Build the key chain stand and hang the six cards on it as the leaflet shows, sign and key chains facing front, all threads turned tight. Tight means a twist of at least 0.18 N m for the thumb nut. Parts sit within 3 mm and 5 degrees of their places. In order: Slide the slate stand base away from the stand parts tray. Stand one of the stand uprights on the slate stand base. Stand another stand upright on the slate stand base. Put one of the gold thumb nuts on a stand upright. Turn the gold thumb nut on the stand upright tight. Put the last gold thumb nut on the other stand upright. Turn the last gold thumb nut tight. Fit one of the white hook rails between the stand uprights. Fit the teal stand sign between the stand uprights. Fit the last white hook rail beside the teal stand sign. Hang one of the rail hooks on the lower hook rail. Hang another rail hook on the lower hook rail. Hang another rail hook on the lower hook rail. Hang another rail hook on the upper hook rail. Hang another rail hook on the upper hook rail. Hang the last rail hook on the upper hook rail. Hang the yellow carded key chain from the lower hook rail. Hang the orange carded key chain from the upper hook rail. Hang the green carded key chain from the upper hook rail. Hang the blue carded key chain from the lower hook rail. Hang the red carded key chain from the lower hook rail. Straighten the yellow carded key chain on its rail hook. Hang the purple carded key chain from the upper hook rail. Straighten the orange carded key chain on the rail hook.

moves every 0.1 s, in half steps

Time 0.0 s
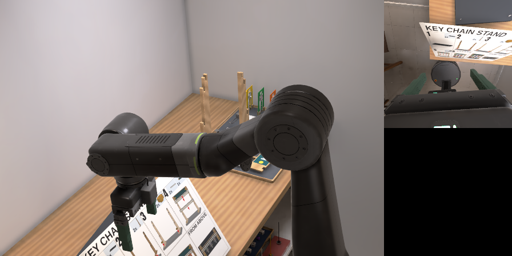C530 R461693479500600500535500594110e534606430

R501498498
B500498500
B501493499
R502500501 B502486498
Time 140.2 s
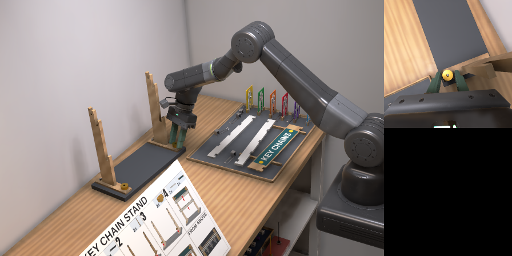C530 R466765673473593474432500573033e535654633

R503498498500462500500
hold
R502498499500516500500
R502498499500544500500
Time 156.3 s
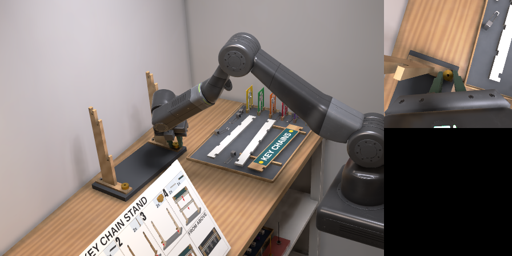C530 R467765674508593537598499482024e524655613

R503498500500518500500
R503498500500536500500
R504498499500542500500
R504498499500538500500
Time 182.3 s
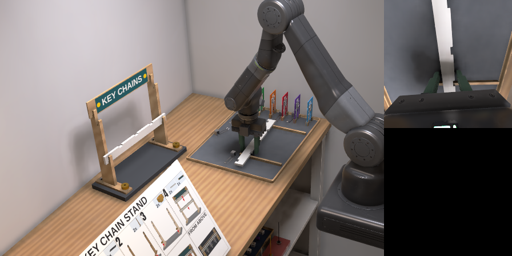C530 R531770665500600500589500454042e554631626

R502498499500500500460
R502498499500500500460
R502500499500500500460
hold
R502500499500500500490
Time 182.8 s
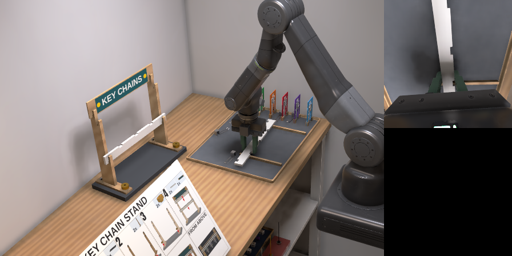C530 R531770665500600500589500454029e554631626

R502500499500500500490
R502500499500500500490
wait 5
R502490499
R500480500
R497466500501496502500
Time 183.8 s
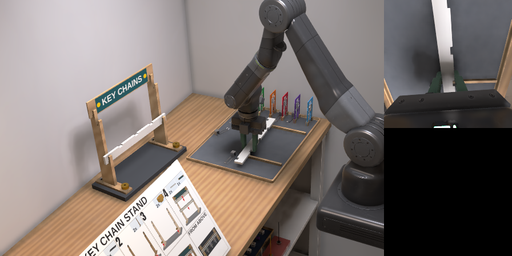C530 R531769665500600499589500454029e555630625

R492456499504490505500
R483454498507476509500
R474460500511462514500
R467464500518452519500
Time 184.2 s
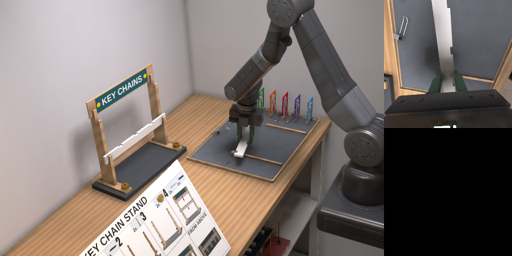C530 R527759666491600505596510474029e560624620

R461464502522446521500
R460462501524444521500
R461460502529444521500
R466458502532444518500
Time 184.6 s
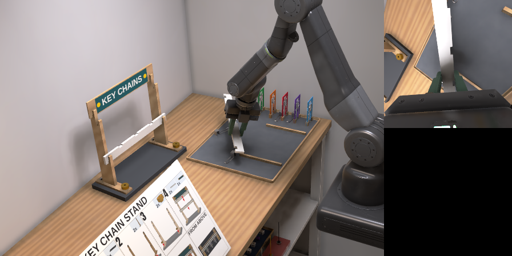C530 R519752666474596515596524512029e564619615

R468456502535446516500
R470452503537448514500
R471452502540450512500
R467452506543452509500
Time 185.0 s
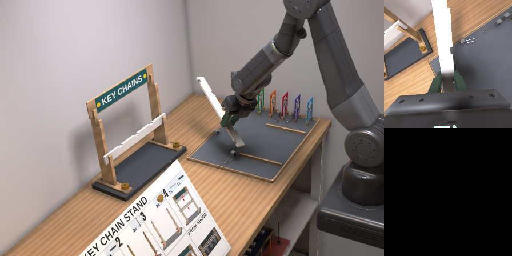C530 R512742667455585528578522559029e569615609

R458456508546454507500
R429468520546456507500
R401480527547456504500
R395480522549456505500
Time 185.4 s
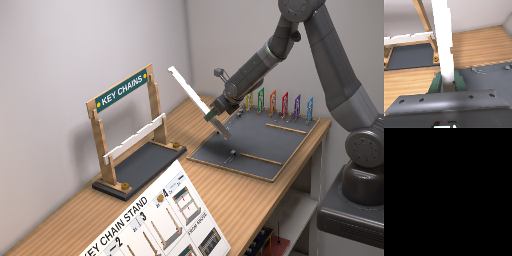C530 R495736672441572537553499585029e565617609

R405470511554458504500
R414460501557462504500
R419456495558464500500
R424454491560466499500
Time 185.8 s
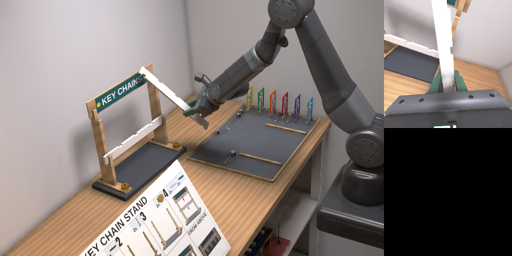C530 R479729672430556544531468590029e559620608

R429452490560470499500
R435452488562474497500
R436452487563476496500
R441450483563480496500
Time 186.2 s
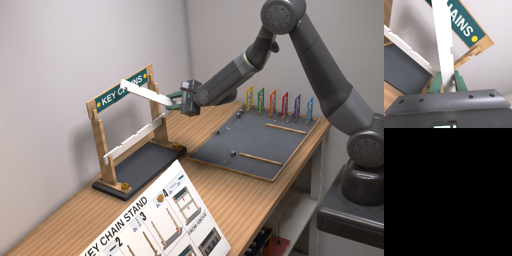C530 R464719670422537550513430571029e553623605

R445450482563484496500
R450450478565488495500
R453450479563492493500
R457452478561496493500
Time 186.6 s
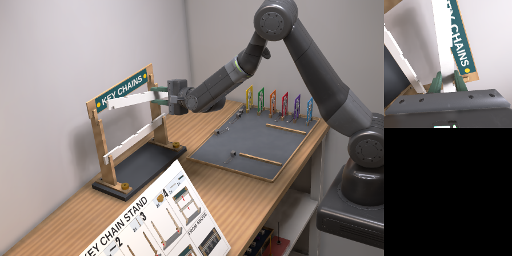C530 R451708666418513555503404527029e548625602

R460458481553498494500
R461468495540500496500
R462478507526502497500
R470490513
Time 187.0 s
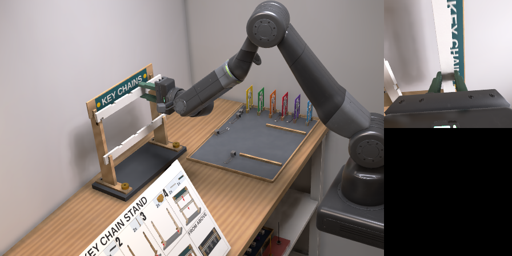C530 R442702665418501558499400501029e543629600

R480494513503500500500
R492498509
hold
hold
hold
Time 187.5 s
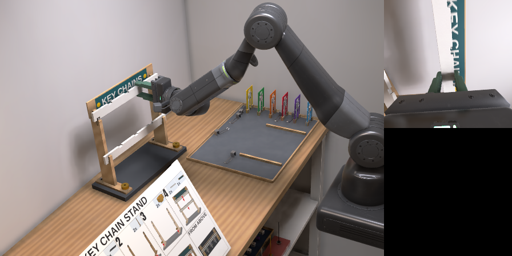C530 R440702667418501558499400501029e541631601

hold
R503496500
R504496502
hold
hold
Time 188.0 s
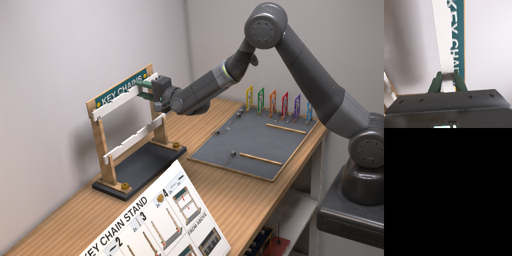C530 R440702667418501558499400501029e541630601

hold
R501500502
R500502503
R498506504500500497500
R500510503
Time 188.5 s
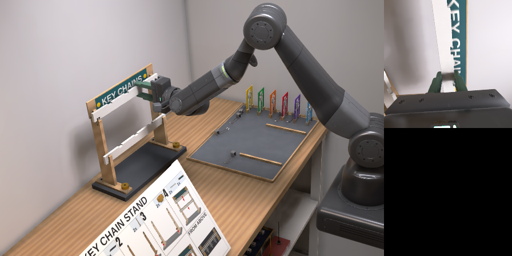C530 R440703668418502557498400501029e541631602

R501514502499500498500
R501518502499500498500
R501516502
R503516500
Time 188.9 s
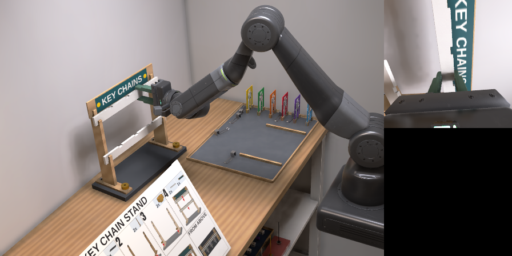C530 R440706668418503557497400501029e539633603

R503514500
R502512499
R503512500
R503504500
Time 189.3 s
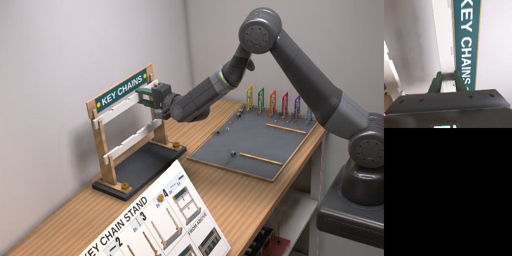C530 R440709668418503557498400501029e538634603

hold
hold
R503500500500500500512
hold
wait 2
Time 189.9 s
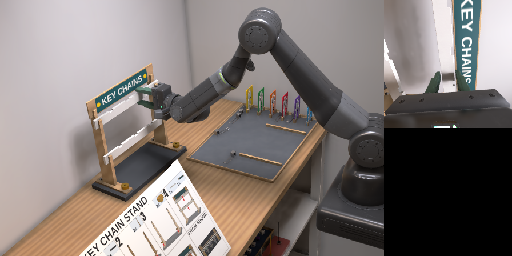C530 R440709668418502557498400501037e538634603

hold
hold
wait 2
R515498490
R532500480498498497485
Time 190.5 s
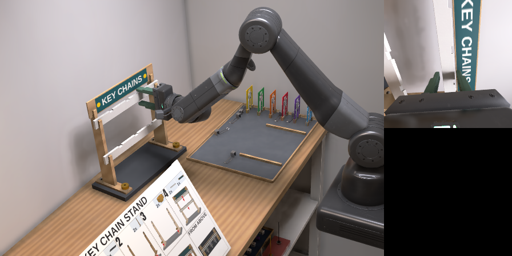C530 R442709667418503557497400501041e538634603

R549506475489490489500
R561516475477482480500
R582534481467478468500
R597550485461480457500
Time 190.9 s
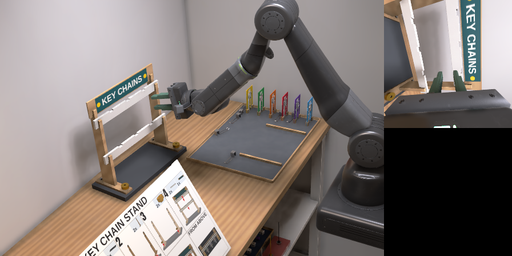C530 R456715662414528543478404518026e549625602

R604570487462490448500
R597588485466496443500
R581604480470498439500
R570614476473500437500
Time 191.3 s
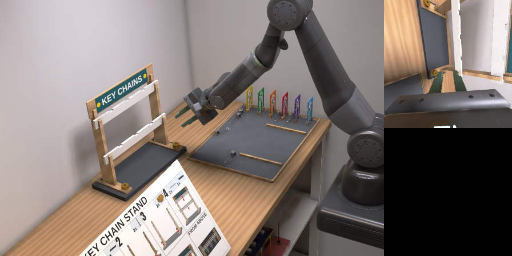C530 R475734658434569529442428538026e557620604

R571616470478502433500
R577608468482504432500
R589592474491508431500
R596576483500510432500
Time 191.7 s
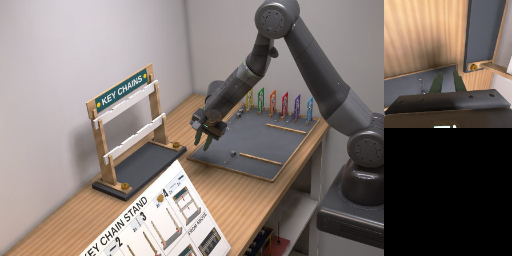C530 R492756653476594523418468547026e549625605

R600554501511514433500
R597536513519516437500
R582522520520514448500
R561516523520510461500
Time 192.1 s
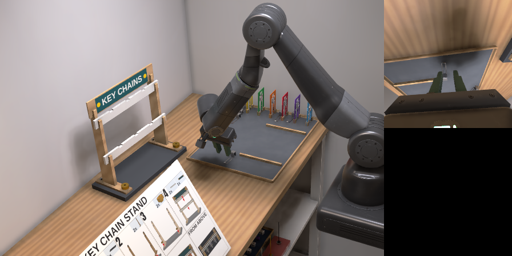C530 R510763656519592535416497553026e541632606

R535508516513506477500
hold
hold
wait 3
R502500499
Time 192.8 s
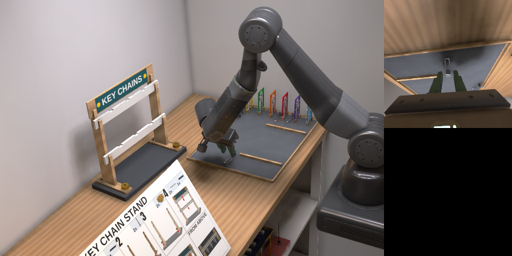C530 R513764657526589538416501555026e538635606

hold
R502500499
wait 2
R505514506
R509528511
R510532513501502502500
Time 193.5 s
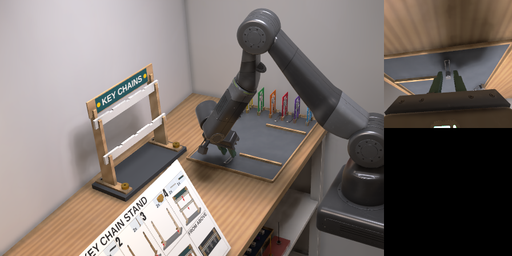C530 R514767658526589538416501555026e537637608

R509526511
R507514505
hold
R502500499
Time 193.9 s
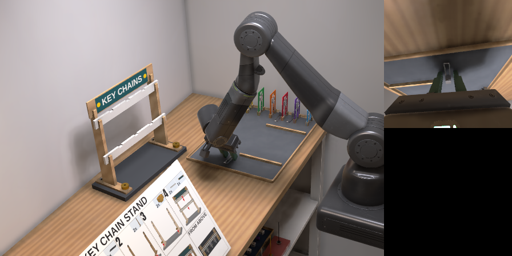C530 R515771659525589538417500556026e535639610

R502500499500500500474
hold
hold
hold
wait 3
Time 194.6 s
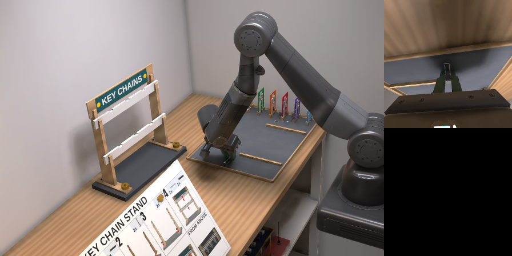C530 R515771659526589538417500556013e535639610

hold
R501488502
R497472500498498501500
R484456492498490501500
R460446485496478501500
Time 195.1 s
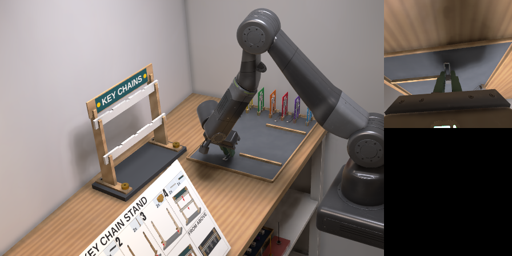C530 R513766659524589538415500553013e538636608

R429448474491460502500
R402452465488446501500
R387454459488440501500
R384454459490438503500
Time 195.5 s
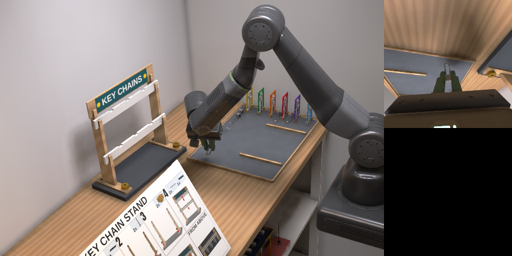C530 R494756652510592537402502520013e540632601

R387454459491436505500
R388454458494436505500
R387452459499438506500
R387452459502438506500
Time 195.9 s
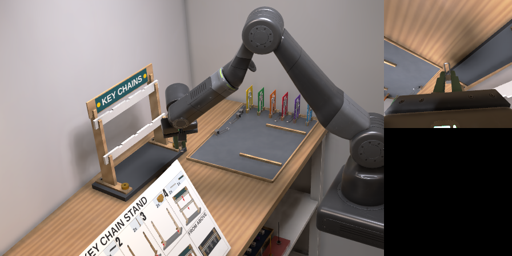C530 R469746644491594534403500474013e539631595

R387452459505436506500
R388452461508436507500
R388454461509438508500
R393456464510442510500
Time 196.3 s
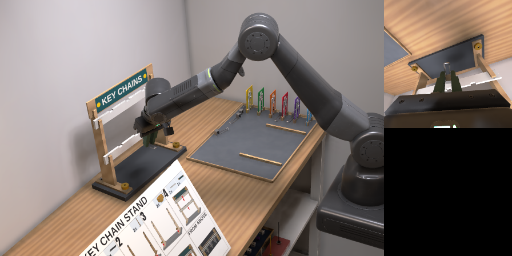C530 R445736635472591530425499434013e535634591

R411472478508456507500
R431488493507470505500
R457502506
R477506510
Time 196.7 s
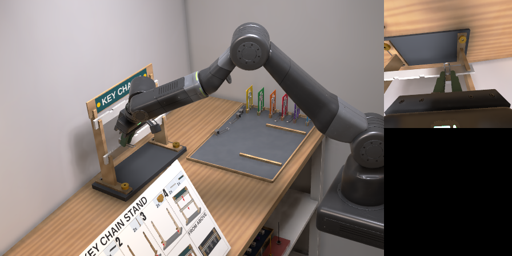C530 R429733632463589526443500418013e529640591

R493504508
hold
hold
R504498502500498500500
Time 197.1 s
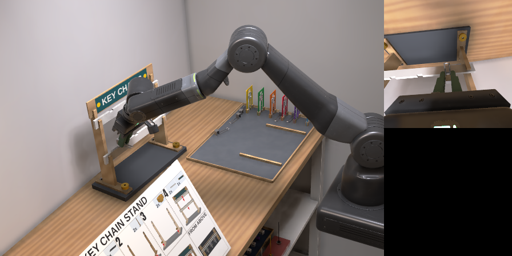C530 R428734633462589526443500418013e528641591

hold
R501500502
R501504502
R504510502
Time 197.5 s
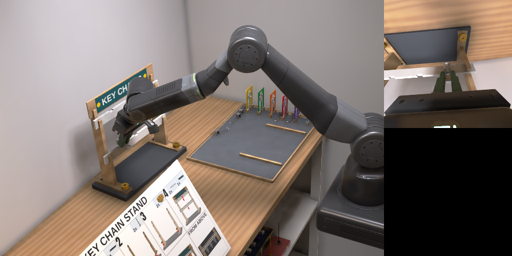C530 R427735634462589526444500417013e528642591

R504512502499500498500
R503514500
R503514500
R503514500
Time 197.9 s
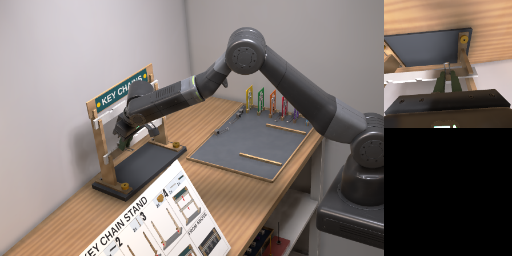C530 R428738634463589525444500417013e527643592

R503514500
R503512500
R503508500
R503504500
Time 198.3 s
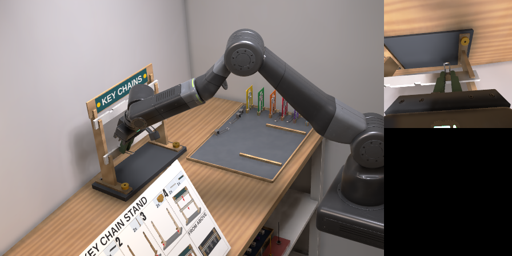C530 R428741634463589525444500417013e526644592

hold
hold
hold
R503500500500500500511
hold
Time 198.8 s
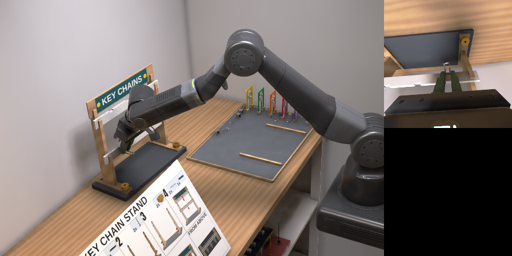C530 R428741634463589526444500417014e526644592

hold
hold
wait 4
R504496502
hold
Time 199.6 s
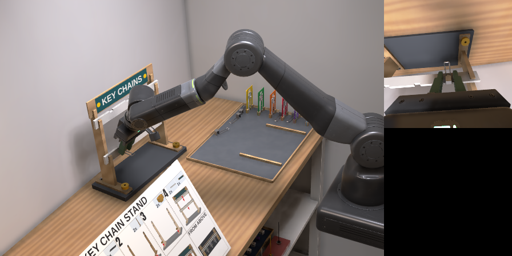C530 R428741634463589525444500417024e526644592

hold
hold
R510482497498504501500
R520470500497510502503
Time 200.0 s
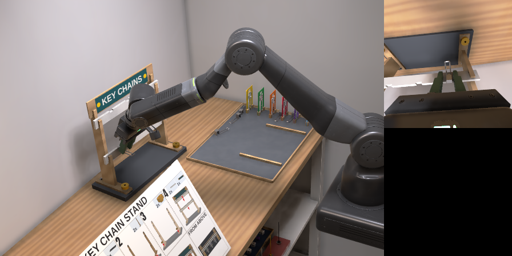C530 R429739634463589526442499419024e527643592

R533476512491526505500
R542494531485544507500
R546506543482556509500
R547510544480560510503
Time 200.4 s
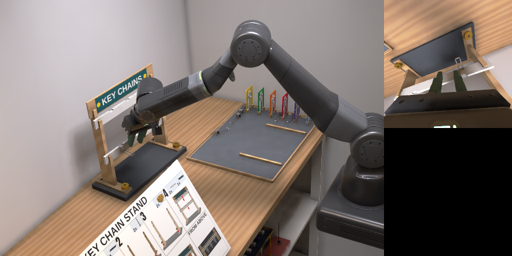C530 R436738639466590527422489438027e531639594

R549512546480562510500
R549512546482562509500
R549512546482562509500
R549512543480560510500
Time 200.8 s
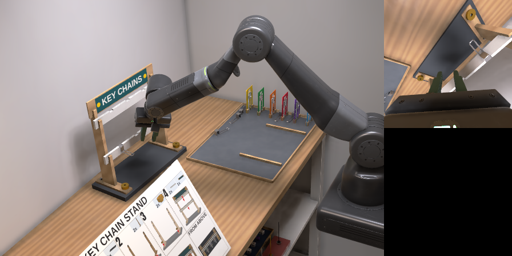C530 R447741650473592528404476486027e533638599

R547512544480560510500
R547512544480562510500
R547514544482562509500
R548512541483562511500
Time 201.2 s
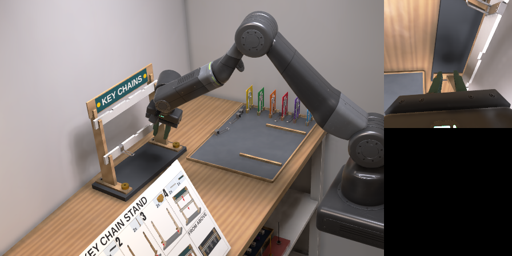C530 R457744659478594526411470533027e535637604

R545512541485562510500
R545512541485562510500
R544514539486562511500
R544514539487564510500
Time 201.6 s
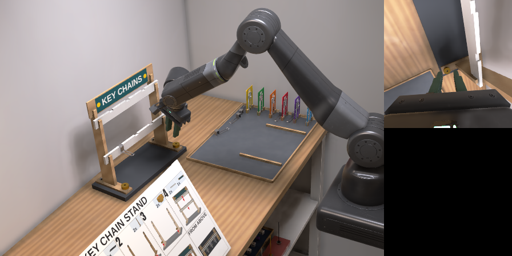C530 R465747667482595525434469568027e537637610

R542512538489564509500
R541514539489564509500
R542512538491564507500
R542512538492564509500
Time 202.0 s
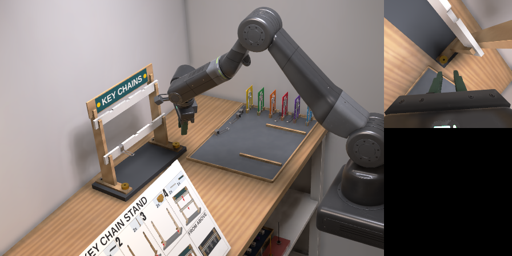C530 R475750676489596525480473594027e539638615

R542512538492564509500
R542514538492564509500
R541514539495564509500
R542512538496564508500
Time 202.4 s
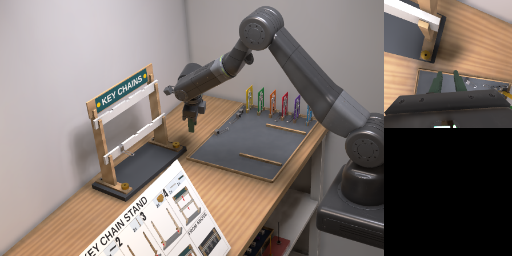C530 R483754684493597524528478594027e540639620

R544512539496564508500
R542512541496564508500
R543510542499564508500
R543508542502564509500
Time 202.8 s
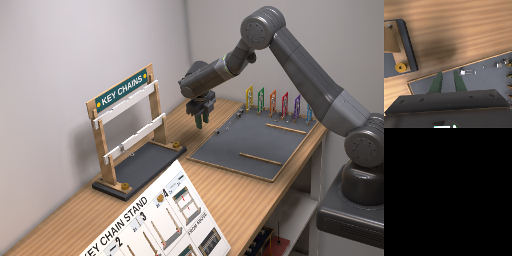C530 R492756693499597524569483571027e542641626

R546508545502566509500
R545510548502566509500
R547510550502564509500
R548508549503564508500
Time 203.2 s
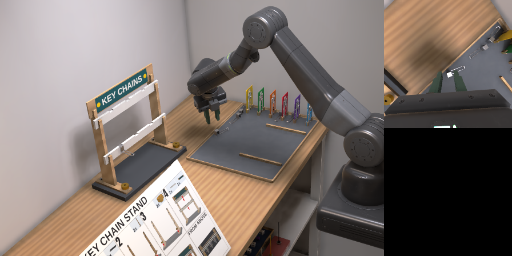C530 R502758704505597524594488530027e544644632

R548506549505564509500
R547506547505564509500
R547506547505564509500
R545506548505564506500
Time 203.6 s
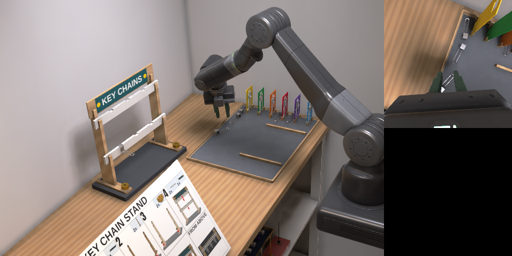C530 R512760714510597524598494483027e547646639

R547508550505566506500
R545510548505564509500
R539514540503552508500
R532518531504538505500
